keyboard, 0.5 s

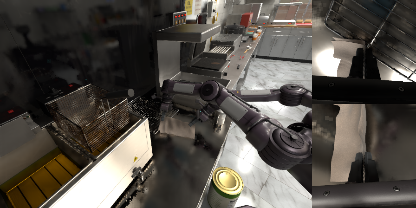R 184 676 752, -69 73 -3, 20 22 95, 3. L 1 652 795, -22 96 -19, 19 24 95, 3. Camera 720, -4 55 83, 100 7 0

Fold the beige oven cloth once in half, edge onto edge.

R> d1 f16 w10 i5 l1 z2 L> d2 f18 w10 i7 l2 x3
